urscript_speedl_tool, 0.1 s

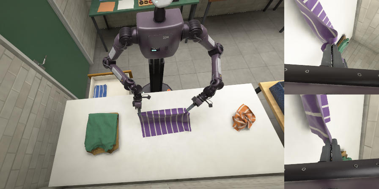R -108 1027 345, 3 76 -65, 3 -66 -75, 2. L 276 1031 370, -71 52 -48, -24 -81 -53, 2. Base. Camera 2014, -8 89 45, 100 9 0

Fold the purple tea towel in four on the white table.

speedl(in_tool([0.004, -0.103, 0.007, 0.05, 0.01, 0.02]), a=5) # right
rq_move(255) # right
speedl(in_tool([-0.045, -0.097, 0.005, 0.25, 0.04, 0.59]), a=5) # left
rq_move(253) # left
set_base([0.000, 0.000, 0.00])
